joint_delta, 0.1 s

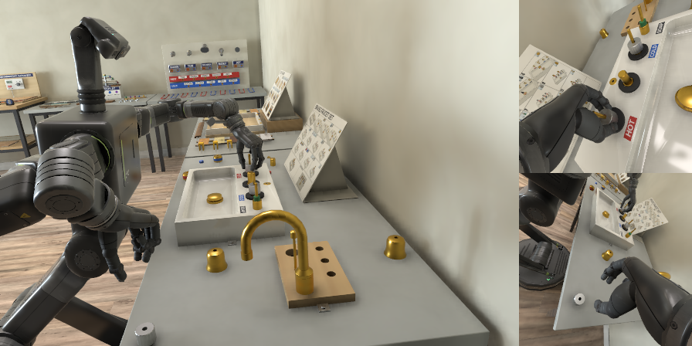R joints 103 126 -80 124 130 -90 -63, 176 -422 169, 1 1 -100, 39 92 1, 42, tips 15 18 124, 24 76 125, 6 76 125, -10 40 66, -22 39 60. L joints 86 75 -78 121 87 -58 5, 428 248 110, -1 0 -100, -74 67 1, 27, tips 20 -25 124, 24 -66 125, 5 -68 125, -10 -43 56, -22 -42 51. Torso joints 241. Base. Camera 367 -1003 519, 7 94 -33, 99 -10 -6

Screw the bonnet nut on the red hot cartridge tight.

R494516430514463549458499t500500500i500499500m500500500r500500500l500500500 L500500500497505501490501t500500500i499498500m500499500r500501500l501500500 B500500500
